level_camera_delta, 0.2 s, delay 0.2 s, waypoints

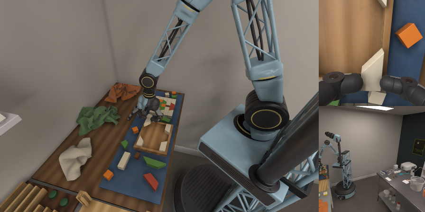R -44 614 589, -4 100 1, -97 -4 25, 22, tips 0 -24 158, 30 107 170, 0 21 160, -30 107 170. Camera 687, 2 65 76, 100 -3 0

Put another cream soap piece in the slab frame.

R500515499501500500485t500502499i500502499m500496498r500502498
